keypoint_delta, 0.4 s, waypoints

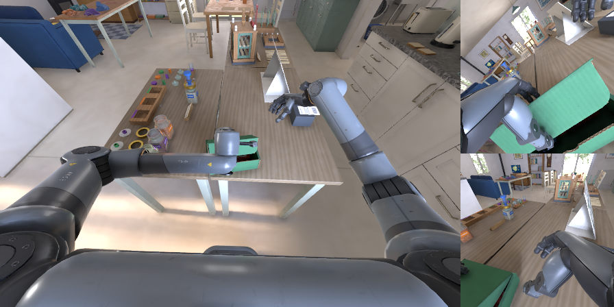R 201 449 541, -56 81 -17, -11 13 99, 63, tips 17 7 123, 27 86 125, 6 86 124, -16 86 121. L -12 524 426, -1 99 13, 16 13 -98, 78, tips 16 3 123, 28 -91 124, 6 -92 124, -16 -90 121. Base. Head 2 54. Camera 1481, 0 81 59, 100 0 0

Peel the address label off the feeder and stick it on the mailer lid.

R500500501499500504500499495t500500500i500500500m500500500r500500500 L503526482497505512496489521t500502500i500496500m500496500r500495500 B500500500 E500500
